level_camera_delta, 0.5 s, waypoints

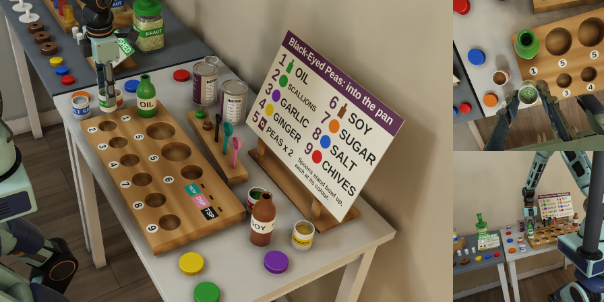R -276 835 1183, 0 100 1, 50 1 -87, 45. Base. Camera 951, 3 65 76, 100 -5 0

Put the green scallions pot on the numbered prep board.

R499508462499500500496 B500500500
